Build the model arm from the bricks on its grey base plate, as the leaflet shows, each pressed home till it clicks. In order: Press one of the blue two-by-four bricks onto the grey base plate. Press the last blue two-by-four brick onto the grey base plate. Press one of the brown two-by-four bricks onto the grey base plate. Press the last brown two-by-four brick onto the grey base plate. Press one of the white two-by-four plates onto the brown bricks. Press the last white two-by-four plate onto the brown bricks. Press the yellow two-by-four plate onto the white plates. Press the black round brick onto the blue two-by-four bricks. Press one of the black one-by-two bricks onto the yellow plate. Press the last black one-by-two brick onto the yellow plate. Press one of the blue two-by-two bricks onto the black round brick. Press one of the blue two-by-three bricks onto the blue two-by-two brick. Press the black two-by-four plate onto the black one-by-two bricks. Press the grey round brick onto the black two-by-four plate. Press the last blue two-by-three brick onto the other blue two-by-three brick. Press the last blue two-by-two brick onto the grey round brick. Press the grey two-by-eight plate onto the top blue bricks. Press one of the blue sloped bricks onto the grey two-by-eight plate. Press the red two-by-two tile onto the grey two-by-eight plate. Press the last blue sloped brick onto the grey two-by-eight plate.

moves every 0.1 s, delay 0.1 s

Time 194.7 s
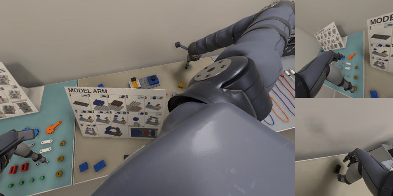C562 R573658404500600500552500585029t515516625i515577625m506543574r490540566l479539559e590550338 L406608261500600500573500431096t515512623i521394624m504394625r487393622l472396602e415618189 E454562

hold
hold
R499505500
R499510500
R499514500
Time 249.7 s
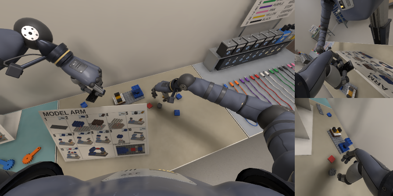C557 R518649344500600500416500555041t515519624i524575625m506575625r490540566l479539560e604591287 L453593313500600499404500529007t518469607i518437608m506455563r490457556l478458551e370552274 E502557

L505533530500482500500
L503537532500481500500t501490495i502510495e505509507
L502540533501482500500e505507508
L500541533501483500500e507510510
L499542533501483500500
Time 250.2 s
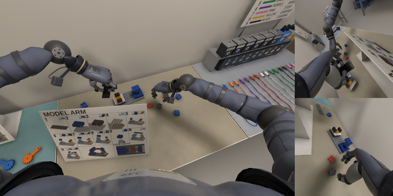C557 R518649344500600500416500555041t515519624i524575625m506575625r490540566l479539560e604591287 L455613330500600499400500495007t518469607i518438608m506455563r490457556l478458551e373557278 E502557

L499544532501483500500
L499545531501484500500
L499545528501486500500
L500546524501488501500
L500544519501490501500
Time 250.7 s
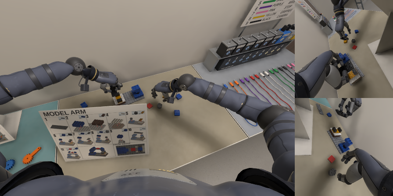C557 R518649344500600500416500555041t515519624i524575625m506575625r490540566l479539560e604591287 L454637347501600499406500466007t518469607i518438608m506455563r490457556l478458551e379567285 E502557

L499539513501493500500e511515507
L499532506
L499523501
L500512500t500491496i502509495
L500503500t500494498i501507497
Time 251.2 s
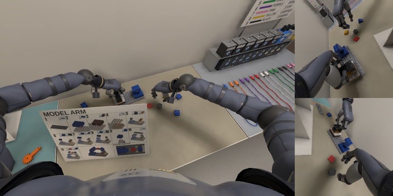C557 R518649344500600500416500555041t515519624i524575625m506575625r490540566l479539560e604591287 L454654352500600499409500458007t518469607i518438608m506455563r490457556l478458551e385575288 E502557

Lt500496498i501505497
Li501505498
Ll501501500
L500502502501501500500m500500501r500500501
L500503503501502500500
